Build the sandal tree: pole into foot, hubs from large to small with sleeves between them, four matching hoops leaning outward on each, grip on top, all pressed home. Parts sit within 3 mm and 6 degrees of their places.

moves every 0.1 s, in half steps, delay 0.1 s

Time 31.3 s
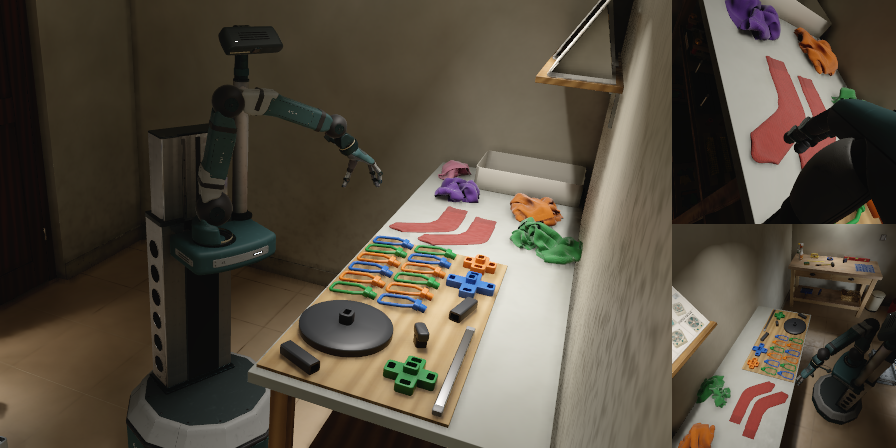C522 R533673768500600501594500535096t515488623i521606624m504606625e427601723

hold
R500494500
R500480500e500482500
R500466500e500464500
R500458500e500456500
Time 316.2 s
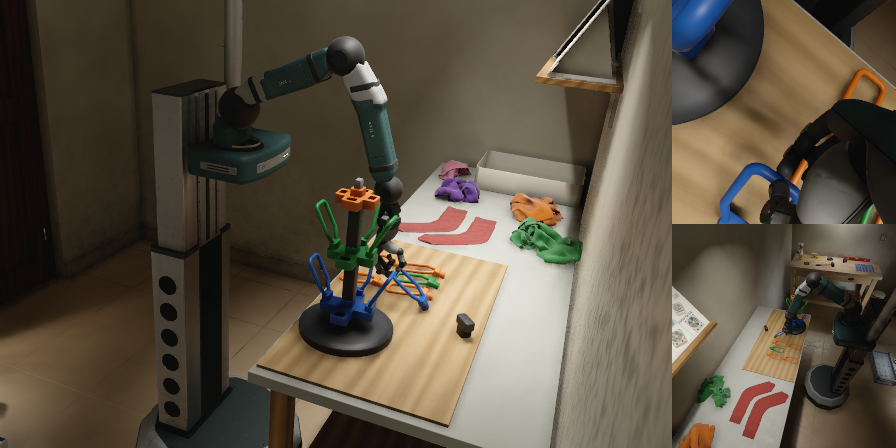C522 R558690636564569465442573537000t518534607i519554608m507544565e509552660

R513490495
hold
hold
R500500500503502506500t501506497i501495497m500501499
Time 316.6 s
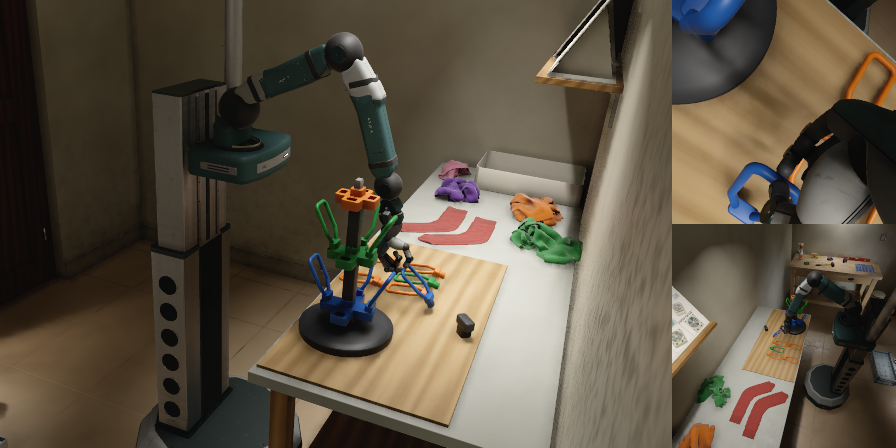C522 R561688635566566464444575536000t518534607i519554608m507544565e509551660

R502500500505502513500t501507497i501493497
R504500498506500517500t501508496m500501498
R504498498506498517500
R502498500506500517500i501493496
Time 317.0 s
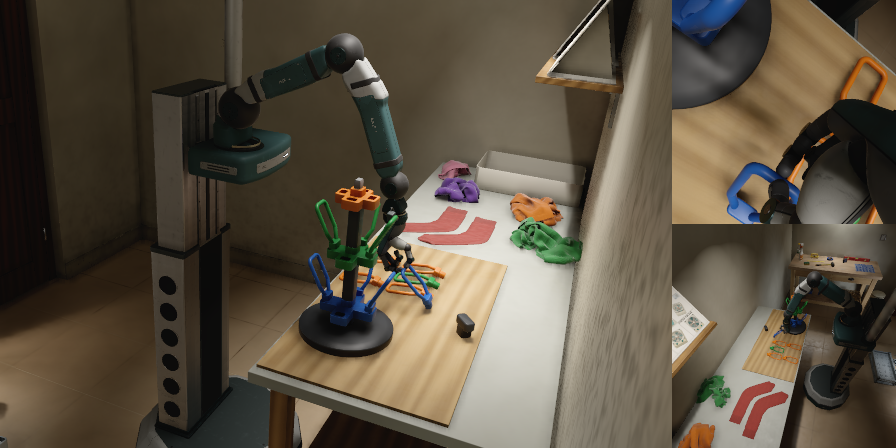C522 R561688635559573467438568538000t518534607i519554608m507545563e510553659

R502496500506502517500
R502482496
R503462490500508504500
R505442473500526502500
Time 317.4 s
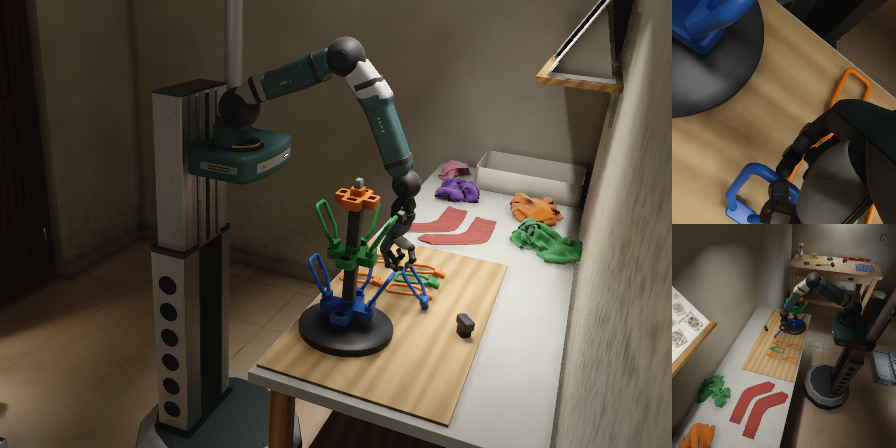C522 R562685634551580469432560542000t518534607i520554608m507545563e509552659

R511430453500544500500
R515428438500558500500
R517428432500568500500
R515436434500570500500
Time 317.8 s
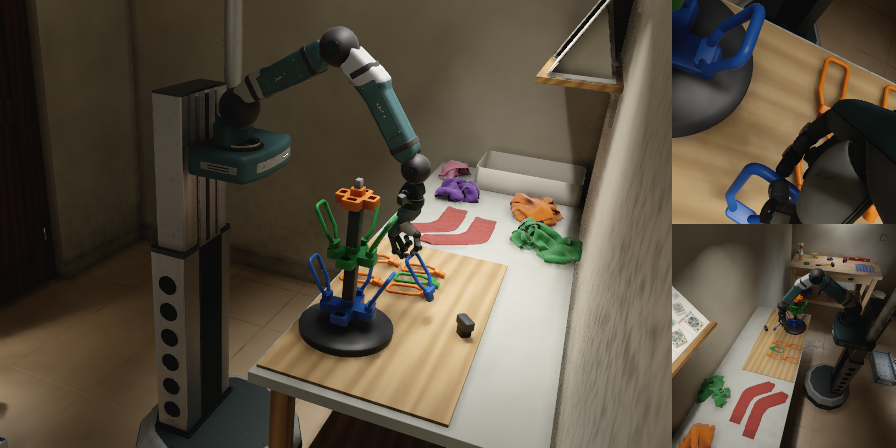C522 R563670623537580453451560563000t518534607i520554608m507545563e505547656

R511442434500570500500
R507450437500572498500
R505454437500572498500
R501460439500570498500
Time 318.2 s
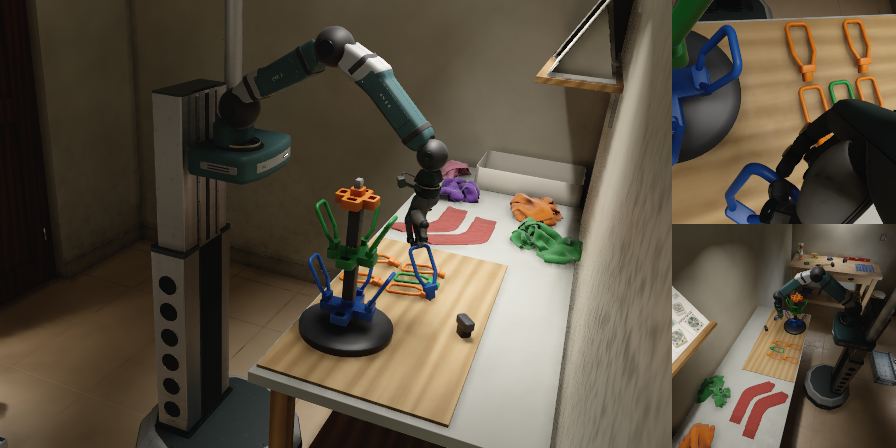C522 R564658608507580440491560579000t518534607i520554608m507545563e503548651

R498466444500570498500
R496470444500570496500
R492472447500570496500
R488476449500570496500
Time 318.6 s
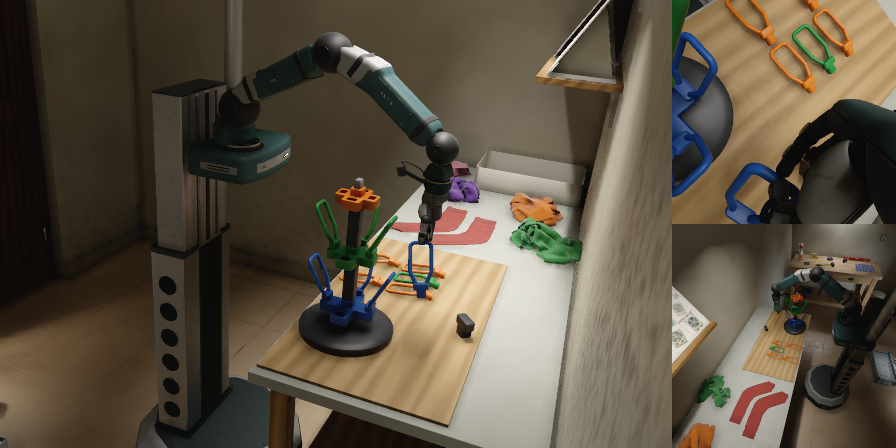C522 R563650596477580444533560572000t518534607i520554608m507545563e502552645

R486478447500570496500
R484482449500570496500
R481488452500570496500
R477490454500570496500
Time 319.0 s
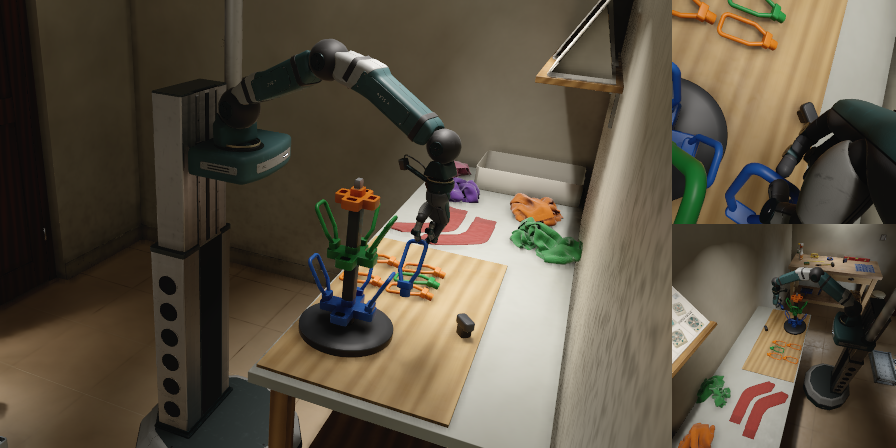C522 R559646586453580463567559545000t518534607i520554608m507545563e500555639

R475492456500570496500
R471494459499568494500
R469496459499570494500
R466498463501570494500
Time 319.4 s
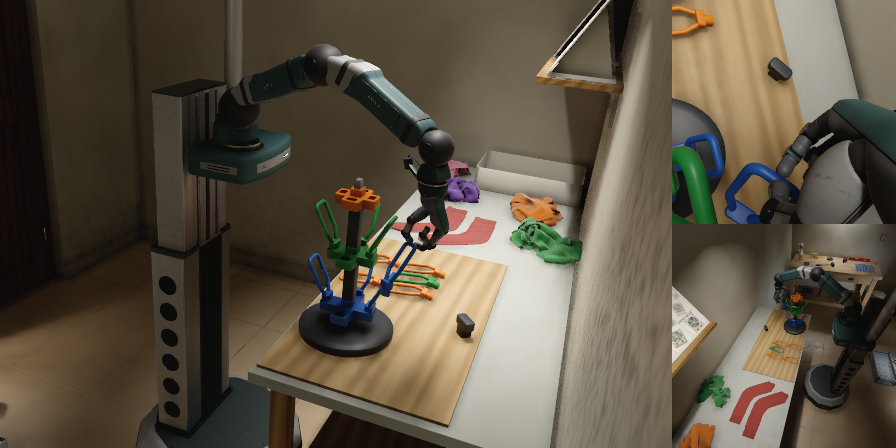C522 R552645577444582491582556504000t518534607i520554608m507545563e496556633

R464502466501570494500
R460506466499568494500
R458508468501568494500
R457510472501570494500
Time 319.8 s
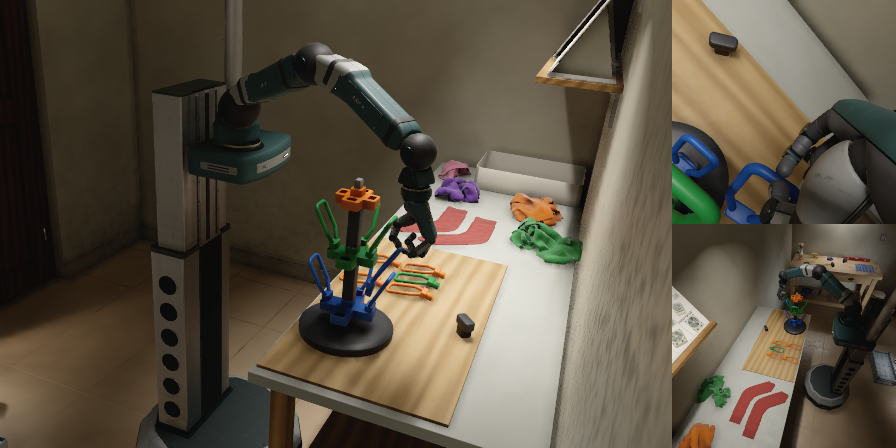C522 R544646571451585521575553461000t518534607i520554608m507545563e490554629

R453512475501570492500
R449514477499568492500
R448516482501568492500
R446520486501570492500
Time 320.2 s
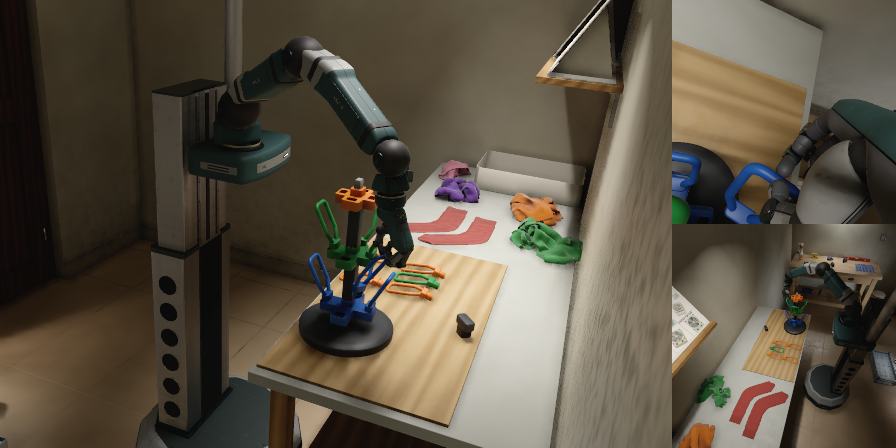C522 R535648566473587542548550428000t518534607i520554608m507545563e483550627

R444524488501570492500
R441526492501570492500
R439528497501570492500
R438532503501568490500
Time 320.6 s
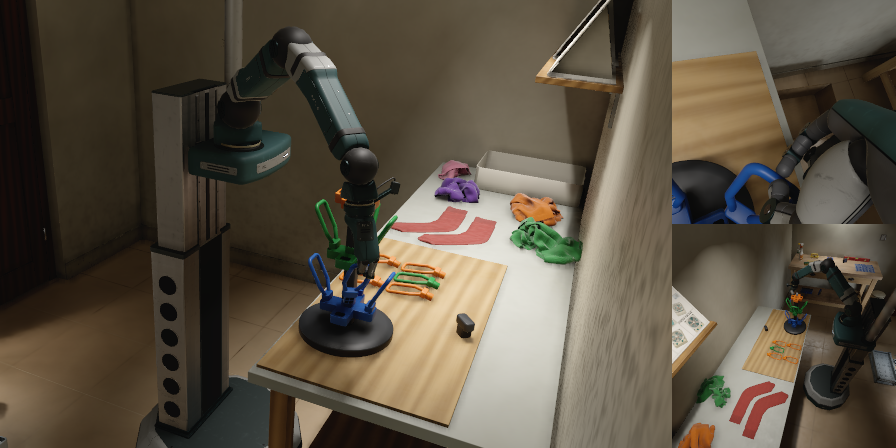C522 R524654564504587549508549413000t518534607i520554608m507545563e476545626

R440536506501566490500
R453534511501552492500
R469526513502534496500t502508496
R485516510502516498500
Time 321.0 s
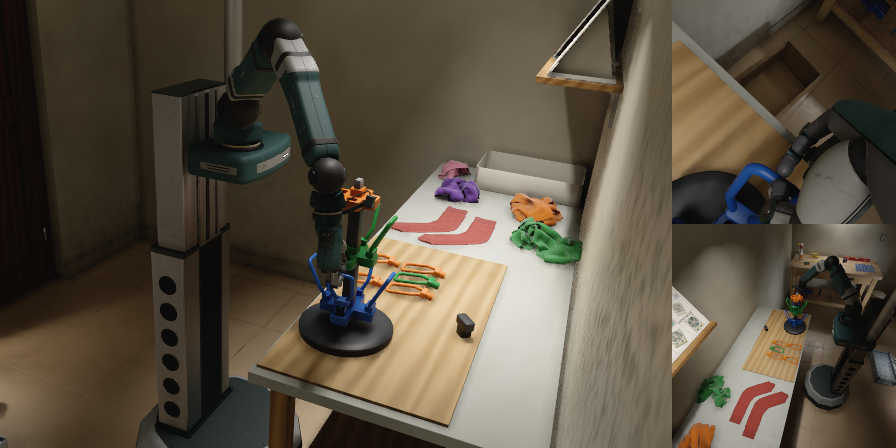C522 R514661566530585542474550418000t518534607i520554608m507545563e472542626

hold
R498500500500500500500
hold
R500500502
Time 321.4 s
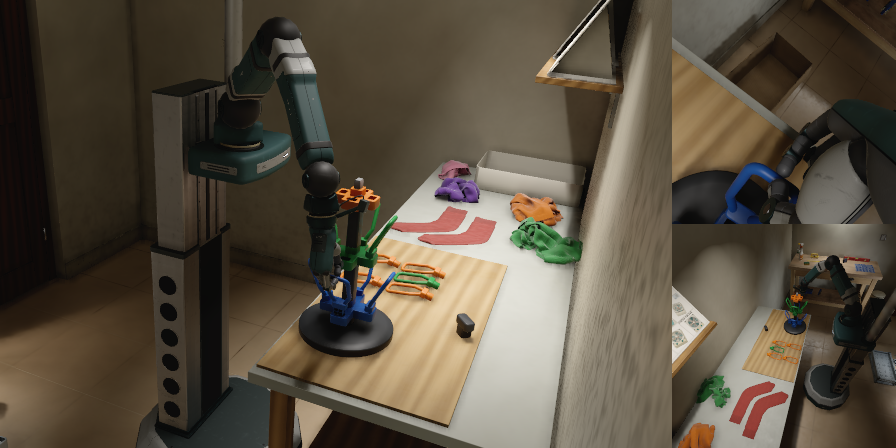C522 R513663567533585541470551419000t518534607i520554608m507545563e471542626

R503504514
R503508524500502500500
R501508526
R502504520500502500500
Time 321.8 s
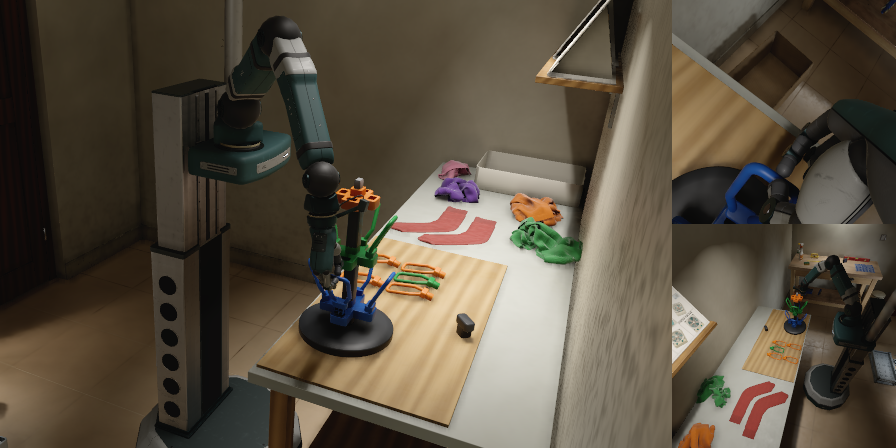C522 R513664570533585541470551420000t518534607i520554608m507545563e472541628

R501502510
hold
hold
R500506502500502500500
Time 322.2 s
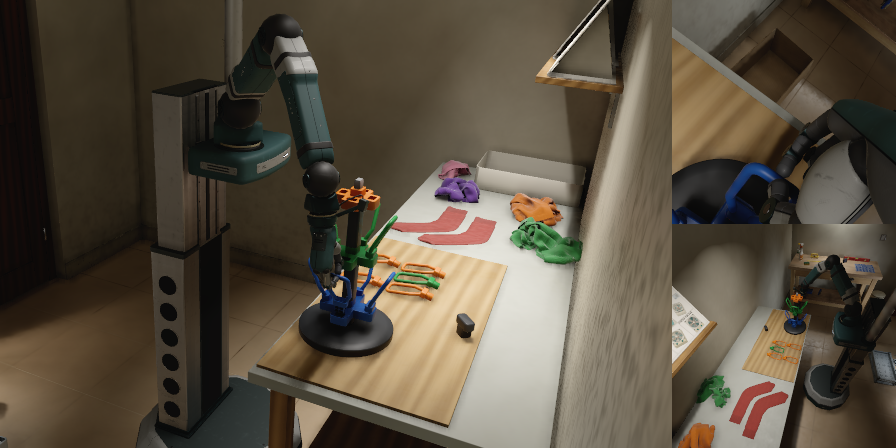C522 R513664572534585541469551420000t518534607i520554608m507545563e472541628

R500510502
R500510502
R500508500
R500508500
